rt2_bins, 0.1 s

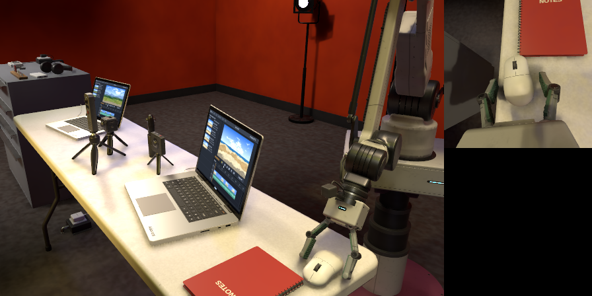R 638 -201 19, 54 -25 -81, -41 -91 0, 89. Base. Camera 1364 -186 555, -88 -31 -35, -33 94 0

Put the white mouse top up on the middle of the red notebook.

0 128 128 128 128 128 128 75 128 128 128
